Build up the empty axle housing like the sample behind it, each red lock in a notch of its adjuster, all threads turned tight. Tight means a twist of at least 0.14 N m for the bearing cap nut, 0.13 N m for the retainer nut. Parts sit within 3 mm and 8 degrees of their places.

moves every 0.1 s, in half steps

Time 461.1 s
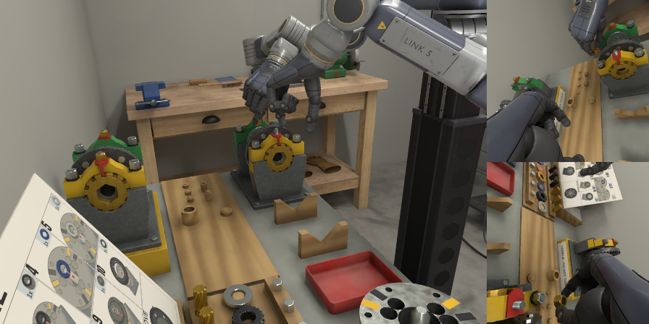C523 R506570488466593513461499408005t515532624i516559625m507545563r490542556l478542551e511539577 L522555425500600500572500431027t515483624i515424625m506457574r490460566l478461560e599540375

R570502516501512498500
R541520510501510498500e492502475
R517524504e497504487
R507512501501502498500e498502496
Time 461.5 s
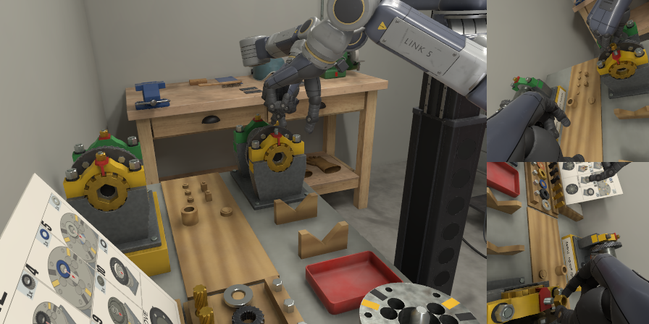C523 R518572490468593517453499412005t516532624i516559625m507545563r490543556l478542551e509539572 L522555425500600500572500431027t515483624i515424625m506457574r490460566l478461560e599541375

hold
hold
hold
hold
R500506503
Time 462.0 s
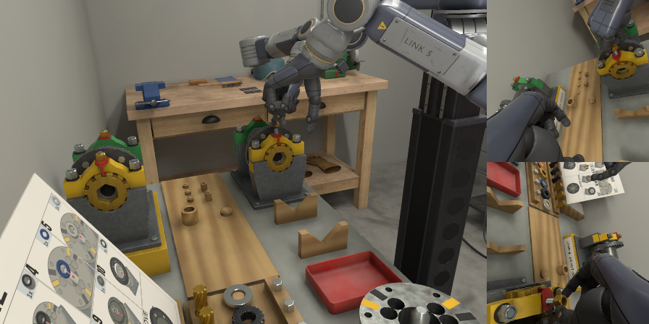C523 R519573490468593517452500412005t516532624i516559625m507545563r490543556l478542551e509539572 L522555425500600500572500431027t515483624i515424625m506457574r490460566l478461560e600540375

R500512503
R502514501
R502514501
R503510503
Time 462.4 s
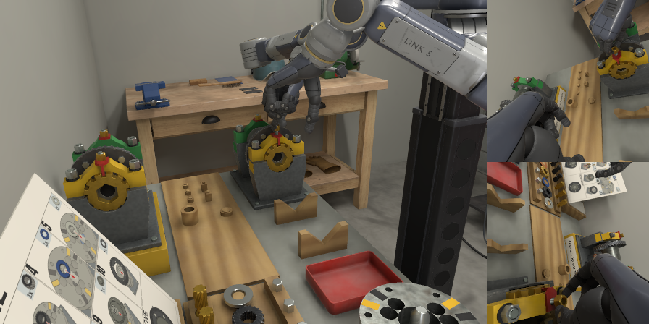C523 R518575490468593517452500412005t516532624i516559625m507545563r490543556l478542551e510540572 L522555425500600500572500431027t515483624i515424625m506457574r490460566l478461560e600540375

hold
hold
hold
hold
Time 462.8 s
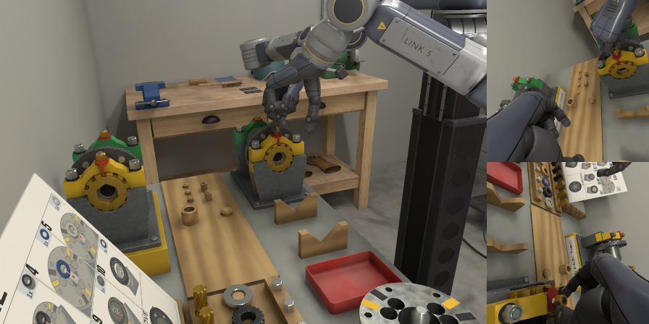C523 R518576490468593517452500412005t516532624i516559625m507545563r490543556l478542551e510541573 L522555425500600500572500431027t515483624i515424625m506457574r490460566l478461560e600540375

Rt500507499i501492498
Rt500502499i500497499
R506498502498502499500t500499500i500501500
R520500504497510495500t500499500i500501500
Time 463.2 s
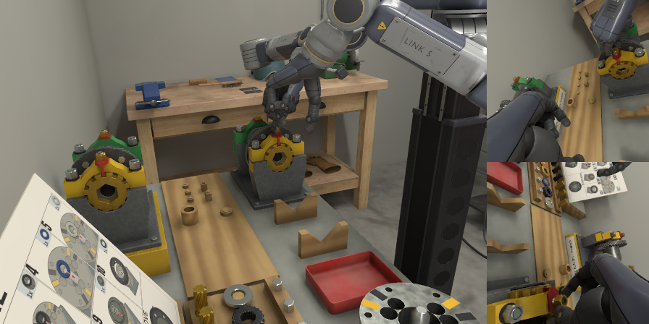C523 R519576490468593517452500412006t515532624i516561625m507545563r490543556l478542551e510541572 L522555425500600500572500431027t515483624i515424625m506457574r490460566l478461560e600540375

R529502509495520491500
R502500520493524489500
R467498530493524489500
R453500516493526489500i500493498
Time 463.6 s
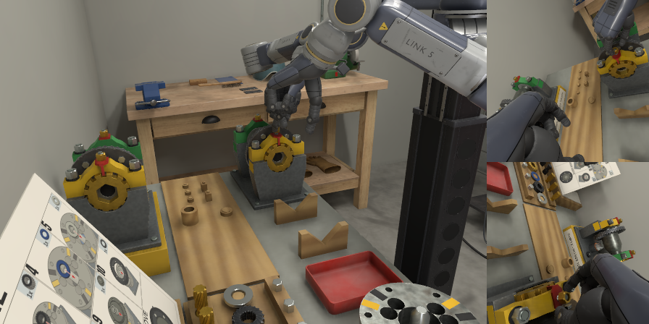C523 R519576492478596517439500421011t515531624i515569627m507545563r490543556l478542551e511544574 L522555424500600500572500431027t515483624i515424625m506457574r490460566l478461560e600540375

R464502491491526490500i501490498e499508492
R497500466489524491500i500497499m500500501r500500501l500500501e486504452
R528498460491524492500t500499500i500502500m500499505r500498503l500498503
R541496482489524491500m500500504r500497503l500499503
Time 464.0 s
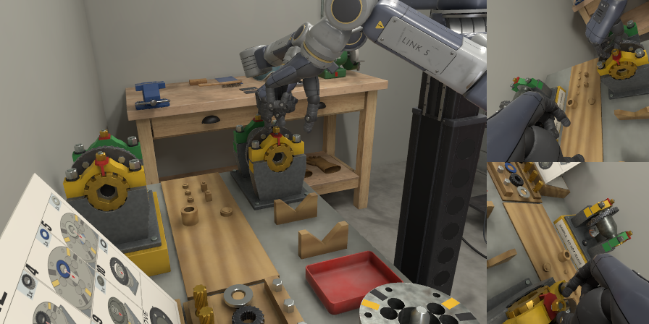C523 R518577488489599513425500434013t510525625i516561625m507544564r490542558l478542552e509546567 L522555426500600500572500431027t515483624i515424625m506457574r490460566l478461560e599540375

R537496512488524493500t506506499i499502500m500501503r500498503e499500494
R508500540489524494500t502503500m500500502r500499503l500500502e507486542
R479500550488524493500t500501500i499501500m499500502e520496566
R459500534491524492500t500499500i500498500m499500502r500500502l501498503
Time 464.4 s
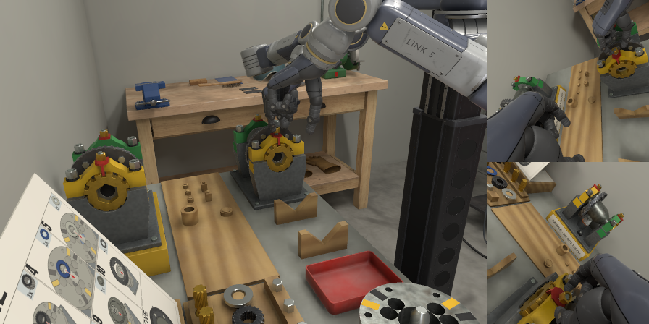C523 R521576491495600506416499446011t516530624i515569626m507545568r490540561l478541555e511546572 L522555424500600500572500431027t515483624i515424625m506457574r490460566l478461560e600540375

R461500504491522492500i500493499m500500502r500500502l501498503
R487500469493514496500i500497500m500500502r500500502l501499503
R518500450496506499500i500499500m500500502r500500502e481494435
R538498469m500500502r500500502e483478452
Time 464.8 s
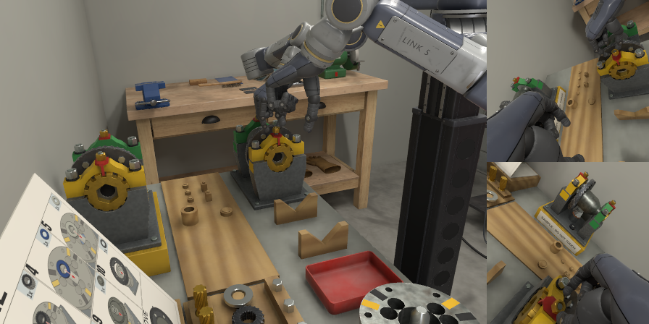C523 R516577490500600501409500458013t510526624i515564625m506544570r490540564l478539558e510548568 L522555426500600500572500431027t515483624i515424625m506457574r490460566l478461560e599540375

R541498503t506506500i500501500m500500502e489472488
R518500538m500500502l500500501e506482536
R488500552t500501500
R466500534m500500501
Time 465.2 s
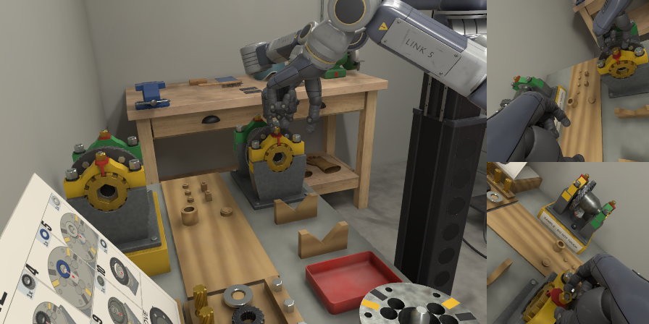C523 R520577492500600500409499458012t516530624i515570626m506544573r490540565l478539559e511544573 L522555424500600500572500431027t515483624i515424625m506457574r490460566l478461560e600540375

R463500501i500494499m500499501
R486500467
R517500452i500499500r500500501
R537498471e485492449
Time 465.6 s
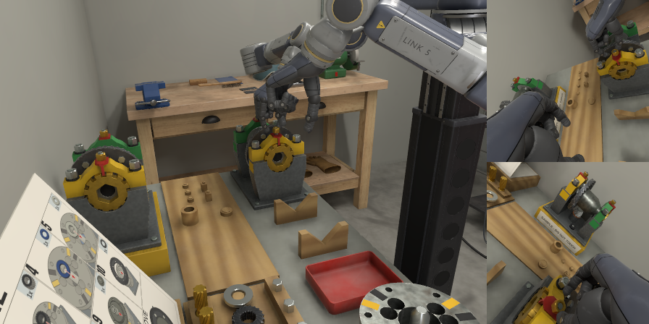C523 R516577490500600500409500458012t510527624i515564625m506543574r490540565l478539559e509544569 L522555425500600500572500431027t515483624i515424625m506457574r490460566l478461560e599540375

R540498502t506505500e491474482
R517500535e502468538
R488500552t500501500e519482568
R468500536t499500500e519494552
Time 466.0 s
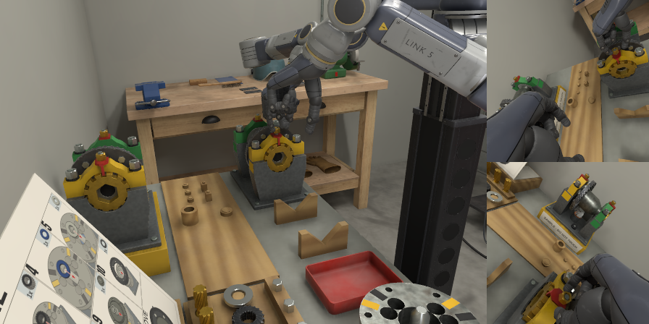C523 R520577492499600500409499458012t516530625i515569626m506543574r490540566l478539560e510539573 L522555424500600500572500431027t515483624i515424625m506457574r490460566l478461560e600540375

R465500502
R486500467
R515500450
R537498471
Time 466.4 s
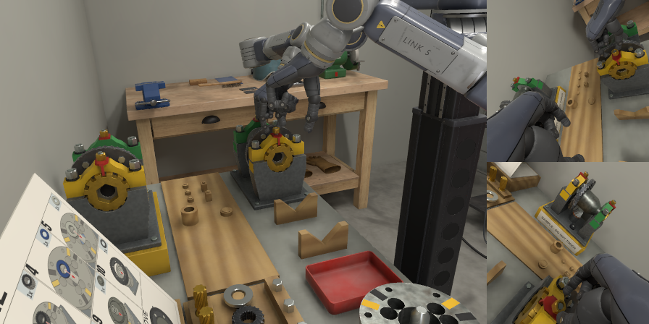C523 R517577489500600500409500458014t510525625i515564626m506543574r490540566l478539560e508539570 L522555425500600500572500431027t515483624i515424625m506457574r490460566l478461560e599540375

R541498503t507505499e495498481
R519500537t503503500e509496530
R488500552t501501500
R465500536t499500500
